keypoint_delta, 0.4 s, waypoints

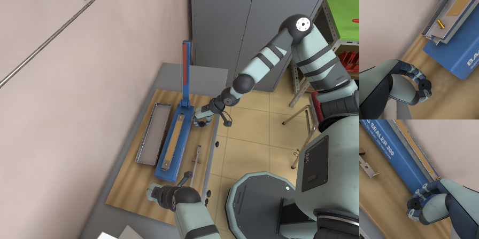R 40 669 411, -1 100 0, -99 -1 13, 19, tips 12 23 104, 20 55 105, 6 55 105, -9 36 47. L -134 691 123, 1 100 0, 94 -1 -34, 20, tips 12 -23 104, 20 -56 105, 5 -56 105, -9 -36 47. Base. Camera 734, -7 83 55, 100 9 0

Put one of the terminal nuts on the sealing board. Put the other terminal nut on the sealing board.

R504541499485500501514500500t502516495i499492498m500493497r500500500 L500515499485500505513500495t501489497i499505498m500505499r500500500 B500500500
